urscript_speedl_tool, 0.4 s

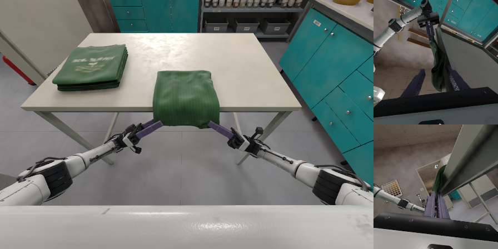R 104 477 340, -86 -41 29, 1 57 82, 6. L -111 470 351, 87 -43 24, 1 50 86, 71. Base. Head 0 55. Camera 1225, 0 82 57, 100 0 0

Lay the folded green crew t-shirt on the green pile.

speedl(in_tool([0.000, 0.000, 0.000, 0.00, 0.00, 0.00]), a=5) # right
rq_move(242) # right
speedl(in_tool([-0.012, -0.013, 0.022, 0.00, 0.00, 0.00]), a=5) # left
rq_move(114) # left
set_base([0.000, 0.000, 0.000])
set_head([0.00, 0.00])
